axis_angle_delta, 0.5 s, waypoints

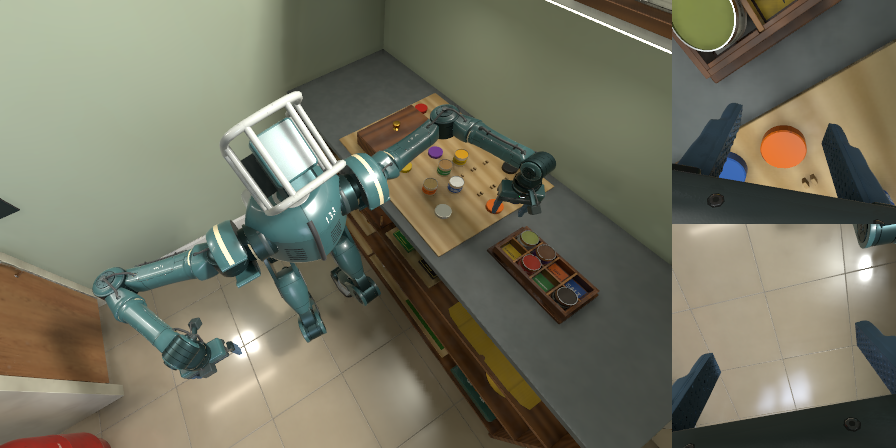R 230 -405 33, -1 -1 -100, 0 100 -1, 110. L 316 580 96, 1 1 -100, -71 -70 -2, 66. Base. Camera 535 -90 947, -48 19 -86, 50 86 -10

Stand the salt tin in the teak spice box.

right position: 0.0 0.0 0.0
left position: -19.5 -2.0 -0.4; rotation: -0.92 0.05 -0.39 0.8
base: 0.0 0.0 0.0
